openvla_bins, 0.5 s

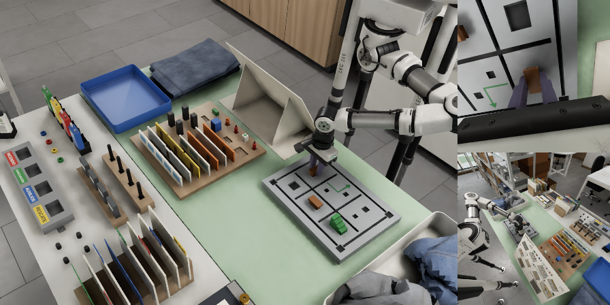R 296 57 1469, 0 71 71, -58 -58 58, 23. Base. Camera 1138, 0 -70 -71

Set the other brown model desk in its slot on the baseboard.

128 128 128 128 128 128 78 128 128 128
